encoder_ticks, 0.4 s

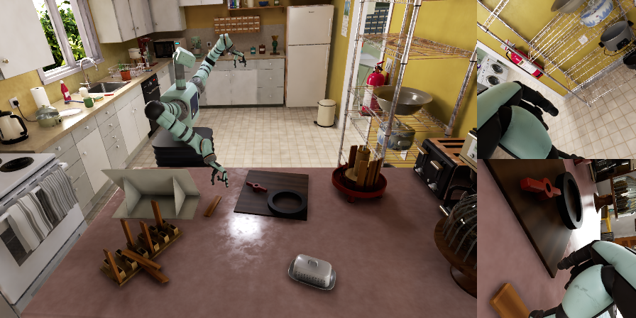R joints 34 118 -72 124 41 -50 88, 312 -578 82, -12 -43 -90, 96 -27 0, 38, tips 13 10 104, 13 85 105, 5 36 62. L joints 103 100 -49 114 146 -132 104, 358 350 458, 0 0 -100, -96 -29 0, 39, tips 13 -4 105, 13 -75 105, 5 -36 62. Torso joints 318. Base. Camera 557 -1711 879, -11 86 -50, 99 9 -5
2432,3392,1229,3454,2516,1482,3049,38,13,10,104,13,85,105,5,36,62,3222,3190,1496,3344,3706,543,3232,39,13,-4,105,13,-75,105,5,-36,62,318,0,0,2048

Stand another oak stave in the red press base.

2425,3392,1219,3463,2470,1492,3060,33,13,11,104,13,75,105,5,36,63,3221,3189,1496,3344,3705,544,3231,39,13,-4,105,13,-75,105,5,-37,62,318,0,0,2048
